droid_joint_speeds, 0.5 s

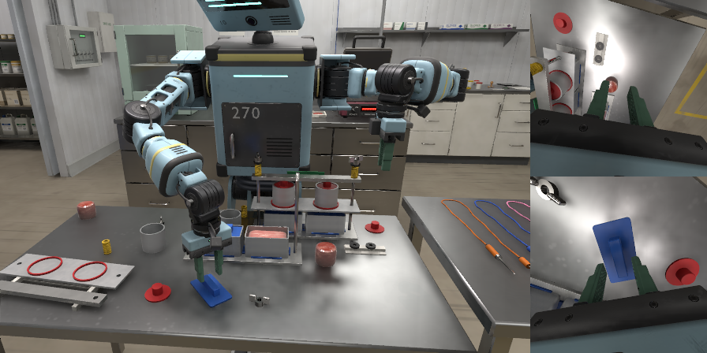R joints 86 14 -108 66 87 -66 14, 516 -94 54, 0 0 -100, 65 -76 0, 40. L joints 100 70 -83 120 94 -96 -40, 371 339 306, 0 -1 -100, 100 0 0, 29. Torso joints 511. Base. Camera 1234 103 587, -93 -7 -35, -8 100 0

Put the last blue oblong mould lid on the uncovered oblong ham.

[-0.12, -0.06, 0.00, -0.16, -0.05, 0.08, -0.06, 0.64, 0.00, 0.00, 0.00, 0.00, 0.00, 0.00, 0.00, 0.74, 0.000, 0.000, 0.000, 0.000]
